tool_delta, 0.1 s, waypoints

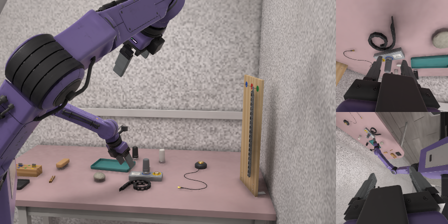R -92 71 934, -39 67 63, -55 38 -74, 94. L -192 583 1566, 32 87 38, -76 0 65, 54. Base. Camera 698, 0 22 98, 100 0 0

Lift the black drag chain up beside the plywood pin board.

R501500500 L514500537500501501478
